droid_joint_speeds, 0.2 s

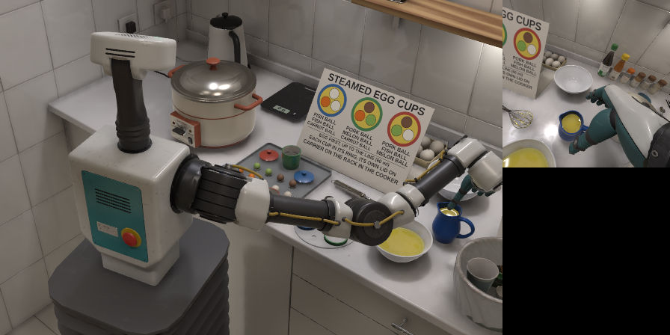R joints 50 51 51 59 -77 -5, 539 -608 160, 11 36 -93, 96 -29 0, 96, tips 15 -8 124, 21 102 125, 4 102 125, -12 103 122, -28 99 105. Torso joints 407. Base. Camera -918 -687 1236, 73 34 -59, 42 -91 0

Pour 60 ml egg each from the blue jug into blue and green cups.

[-0.10, -0.10, -0.12, 0.02, 0.17, -0.14, 0.01, 0.000, 0.000, 0.000, 0.000, 0.000, 0.000, 0.000, 0.000, 0.000, 0.000, 0.000, 0.000, 0.000, 0.000, 0.000, 0.000, 0.000, 0.000, 0.00]
